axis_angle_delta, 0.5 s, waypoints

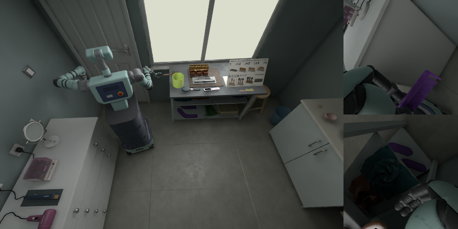R 417 -522 764, -23 -97 4, -1 -4 -100, 40, tips 13 13 105, 18 65 106, 3 65 105. L 412 351 825, 6 -24 -97, 91 -38 15, 0, tips 13 -31 104, 18 -41 105, 3 -42 105. Base. Camera -1045 -282 1996, 55 -13 -82, -28 -96 -4

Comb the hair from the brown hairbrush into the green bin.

right position: -1.8 -7.0 0.1; rotation: -0.14 -0.01 0.99 0.4; gripper: 4.0; thumb: 0.0 0.0 0.0; index: 0.0 0.0 0.0; middle: 0.0 0.0 0.0
left position: 0.0 0.0 0.0; thumb: 0.2 -1.3 -0.5; index: 0.0 0.5 -0.2; middle: 0.0 0.4 -0.2
base: 0.0 0.0 0.0
